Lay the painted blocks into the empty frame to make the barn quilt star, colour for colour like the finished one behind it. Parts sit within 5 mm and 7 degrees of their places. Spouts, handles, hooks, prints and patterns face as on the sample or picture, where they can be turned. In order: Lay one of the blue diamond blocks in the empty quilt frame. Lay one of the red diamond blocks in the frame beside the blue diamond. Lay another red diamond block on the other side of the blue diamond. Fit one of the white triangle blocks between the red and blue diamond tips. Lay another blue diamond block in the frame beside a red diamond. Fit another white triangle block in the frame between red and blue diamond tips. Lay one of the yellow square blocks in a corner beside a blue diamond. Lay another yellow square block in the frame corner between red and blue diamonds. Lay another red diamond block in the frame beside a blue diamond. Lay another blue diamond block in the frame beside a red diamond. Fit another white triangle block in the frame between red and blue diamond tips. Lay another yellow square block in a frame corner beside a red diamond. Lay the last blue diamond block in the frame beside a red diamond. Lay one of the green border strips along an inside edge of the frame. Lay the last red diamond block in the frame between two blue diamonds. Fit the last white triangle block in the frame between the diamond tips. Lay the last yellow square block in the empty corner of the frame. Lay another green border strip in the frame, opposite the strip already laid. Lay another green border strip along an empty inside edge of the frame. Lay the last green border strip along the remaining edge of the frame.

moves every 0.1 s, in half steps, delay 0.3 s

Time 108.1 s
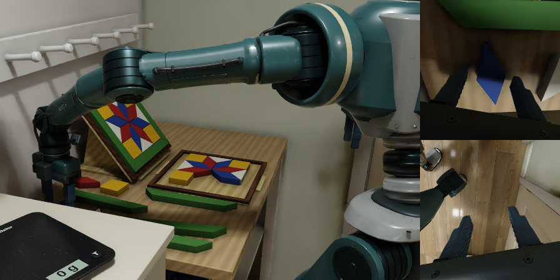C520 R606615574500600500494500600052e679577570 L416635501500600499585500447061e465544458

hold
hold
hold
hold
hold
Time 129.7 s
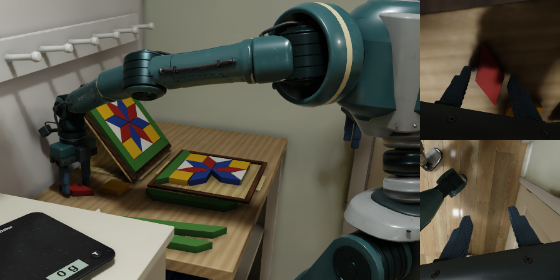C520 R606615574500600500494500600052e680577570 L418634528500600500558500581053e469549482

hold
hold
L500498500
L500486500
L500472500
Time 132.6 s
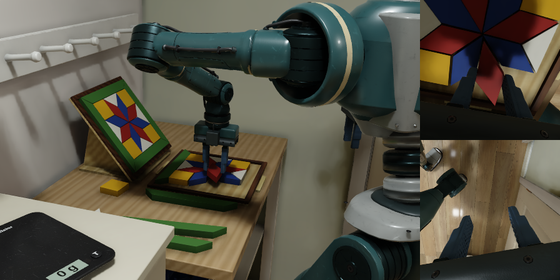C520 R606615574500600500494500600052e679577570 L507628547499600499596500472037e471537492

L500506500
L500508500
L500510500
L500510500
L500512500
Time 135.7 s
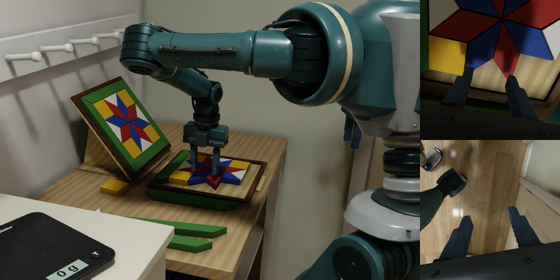C520 R606615574500600500494500600052e680577570 L498627541500600499596500470047e469537485

L405500419499508502500
L405502419499506502500e501494410
L404504421500506500500e507494418
L404508421500508500500
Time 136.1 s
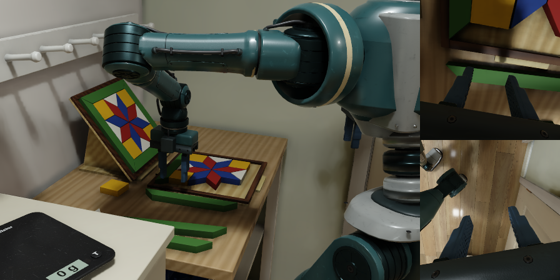C520 R606615574500600500494500600052e680577570 L478626524500600500594500465047e464534464

L404510421499508502500
L406512422497506501500
L414514429498506499500
L426520437500506500500
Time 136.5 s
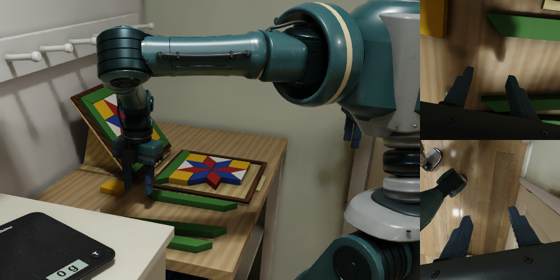C520 R606615574500600500494500600052e680577570 L459627507500600500592500461047e466533445

L447526457
L470528475
L486526491500502500500
L497520497
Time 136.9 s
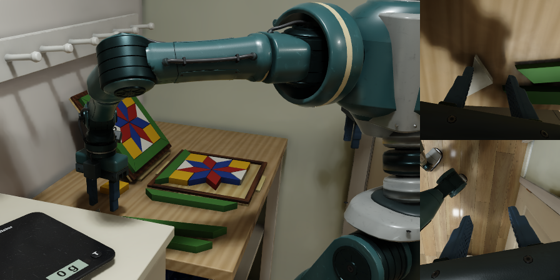C520 R606615574500600500494500600052e680577570 L442630493500600500590500457047e468535436

L500510500
hold
L500500500
hold
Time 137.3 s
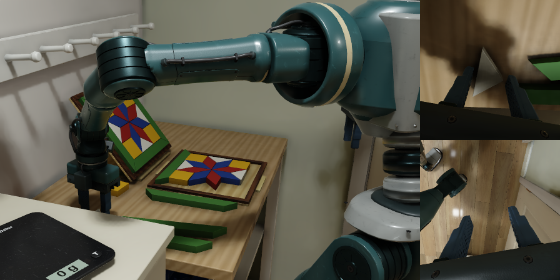C520 R606615574500600500494500600052e680577570 L440635491501600500590500456047e468536437

L500500500500500500486
hold
hold
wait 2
L500492500
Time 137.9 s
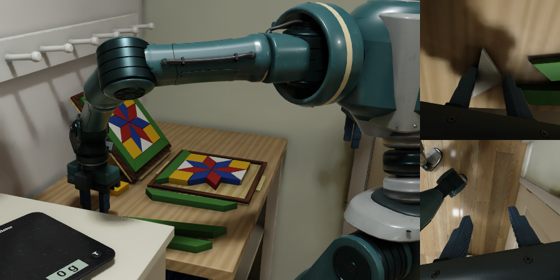C520 R606615574500600500494500600052e680577570 L440635491500600500590500456037e468536437

L500478500
L503466503499496502500
L508464507499492502500
L525468521500480500500
L543476536501464498500
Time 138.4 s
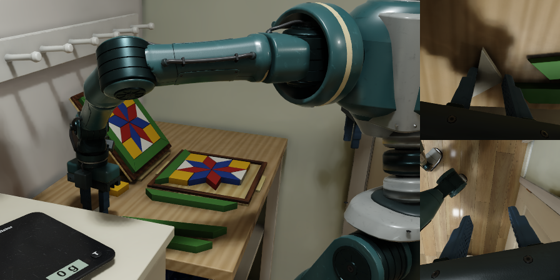C520 R606615574500600500494500600052e680577570 L440633491500600500590500456037e468536436

L561484550501452498500
L571490560500444500500
L574492561500440500500
L574492561501438498500
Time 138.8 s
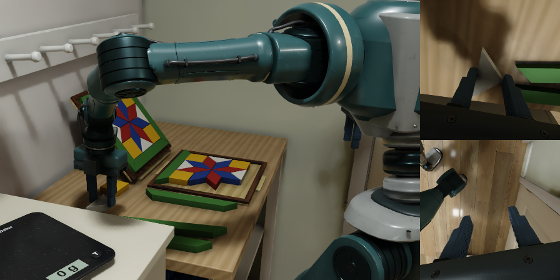C520 R606615574500600500494500600052e680577570 L445627495500600500595500470037e469535435

L574494561501438498500
L576496562501438498500e488498559
L576498562502438501500e491496564
L574498563502438501500
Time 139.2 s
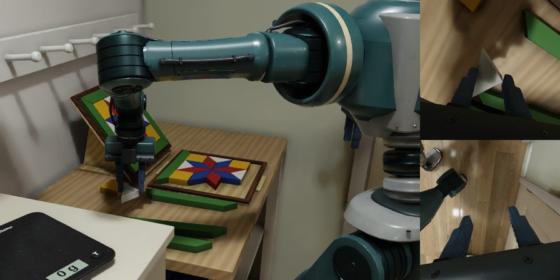C520 R606615574500600500494500600052e680577570 L459625508500600500599500511037e467535442

L574502561501438498500
L574504561501436498500
L574504561500436500500
L574506561500438500500e510510584
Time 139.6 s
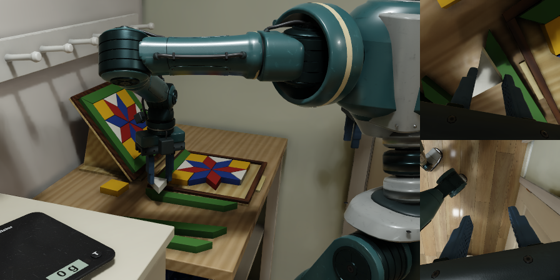C520 R606614574500600500494500600052e679577570 L475624521499600500585501553037e464535455

L569508557501444498500e514510578
L560510548501452498500
L542510533500464500500
L523510518500478500500
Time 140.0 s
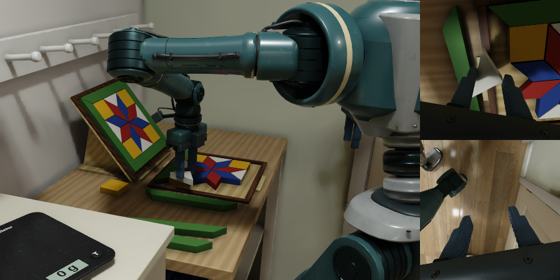C520 R606615574500600500494500600052e679577570 L490625534499600500553501585037e465537472

L510506508
hold
hold
L498500499
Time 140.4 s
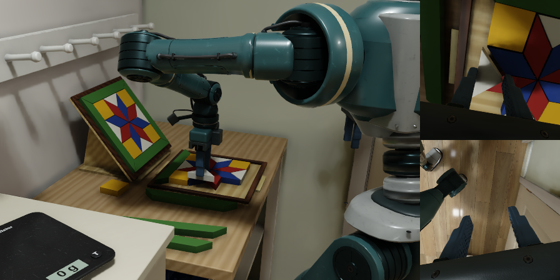C520 R606615574500600500494500600052e679577570 L499627541499600499529501596037e468540482

L500504500
L499508502
L500514500
L500518500
L501516503
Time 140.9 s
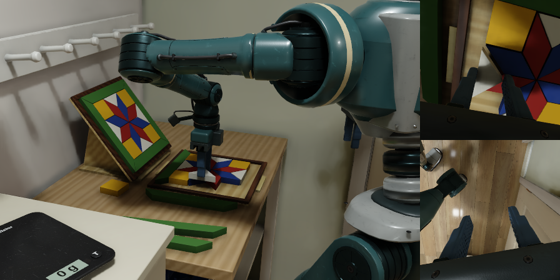C520 R606615574500600500494500600052e679577570 L500628542499600499528501596037e468541483

L501512504
L501510504
L501508503
hold
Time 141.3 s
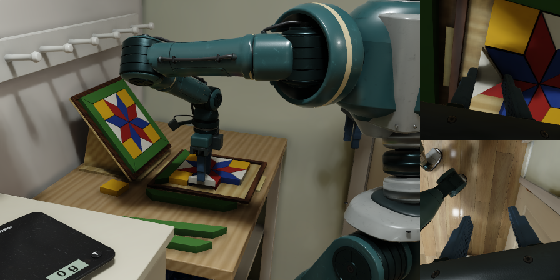C520 R606615574500600500494500600052e679577570 L500631542499600499528501596037e469542484

hold
hold
L498500499500498500533
hold
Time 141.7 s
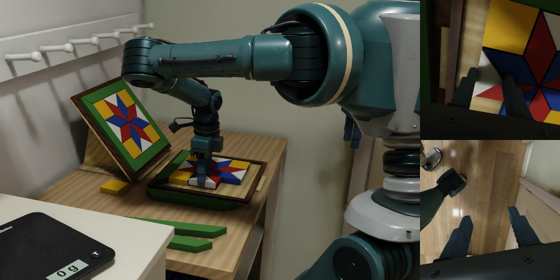C520 R606615574500600500494500600052e679577570 L500632543499600499528501596037e469543485

L500500500
hold
hold
hold
L500496500
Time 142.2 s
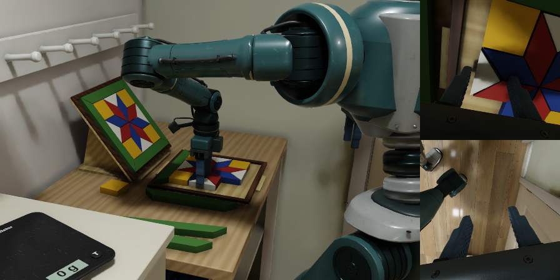C520 R606615574500600500494500600052e679577570 L500632543499600499527501596057e469543484

L500492500
L497484495500498500500
L496478486500494500500
L487476464500482500500
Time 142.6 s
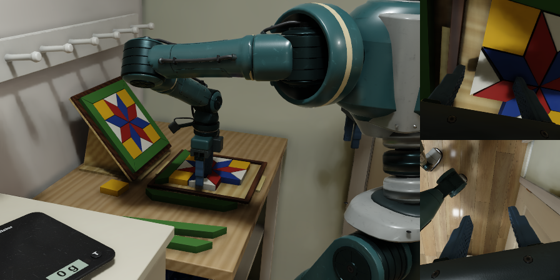C520 R606615574500600500494500600052e679577570 L500632543499600499528501596070e469543484

L475478430500468500500e481480430
L463484403499454502500
L452490391500446500500
L438496390500444500500
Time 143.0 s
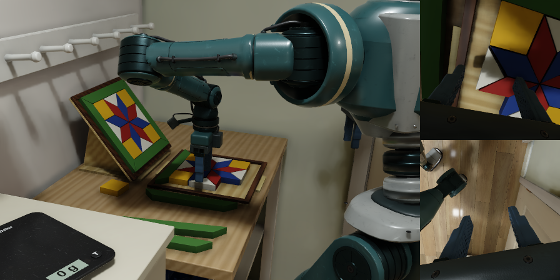C520 R606615574500600500494500600052e679577570 L499628539499600499522501598070e467541480

L425498397500442500500
L408500423500442500500
L391502459500442500500
L383504503498442499500e500492494
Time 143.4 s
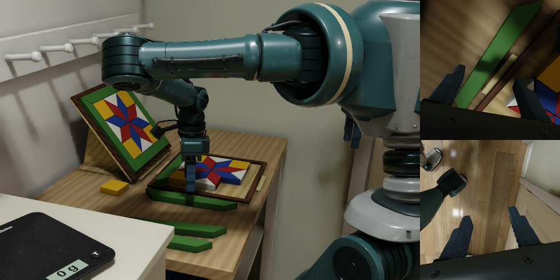C520 R606615574500600500494500600052e680577570 L489626518499600500485500599070e465538455

L387506540498442499500e490498547
L398508571500442500500e486502578
L409512588500442500500
L421516590499448502500
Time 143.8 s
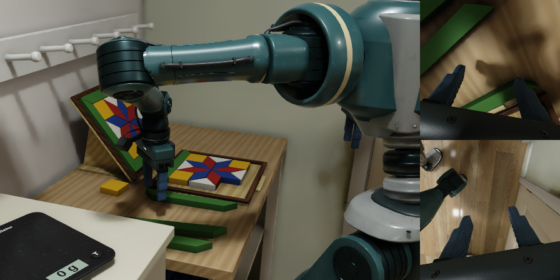C520 R606615574500600500494500600052e680577570 L468626507500600500445500584070e467537441

L438522583499454502500
L458526562502466501500
L478528539502480501500
L492528518
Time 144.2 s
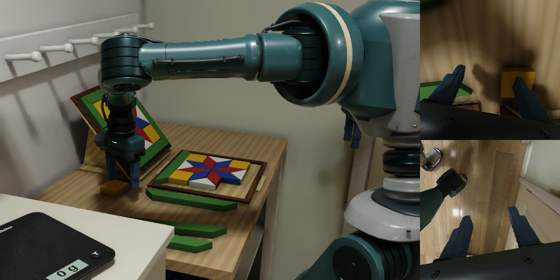C520 R606615574500600500494500600052e680577570 L448628523500600499417501555070e465539460

L497520508499498502500
L499512502
hold
hold
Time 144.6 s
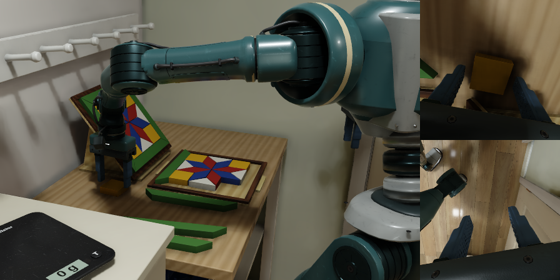C520 R606615574500600500494500600052e680577570 L442633533500600499408500540070e466544471

hold
L500500500500500500480
hold
hold
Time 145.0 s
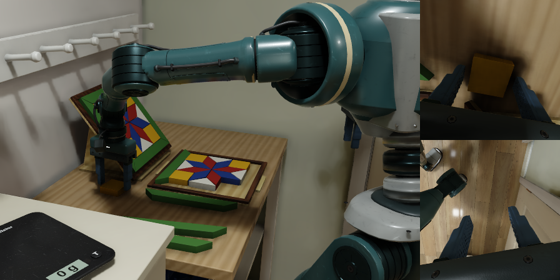C520 R606615574500600500494500600052e680577570 L442635533499600499408500540070e466545472

hold
L500494500
L500480500
L503466497500502500500
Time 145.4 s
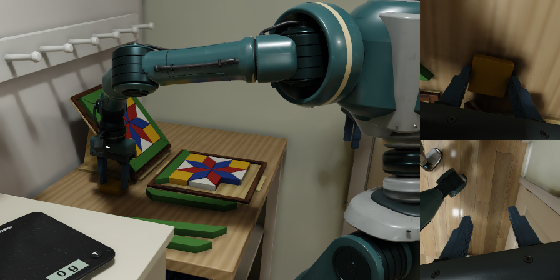C520 R606615574500600500494500600052e680577570 L442635533499600499408500540053e466545472

L510462491500506500500
L529468476500518500500e493474459
L554474459500534500500e493472441
L579482447500546500500e496478431
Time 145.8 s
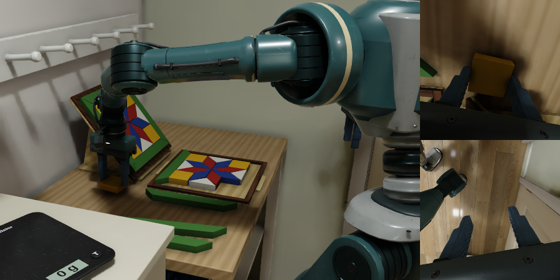C520 R606615574500600500494500600052e680577570 L442631533499600499408500540053e466543471

L594486445500554500500e500482432
L606490454498558499500
L613492464498558499500
L618496481498558499500
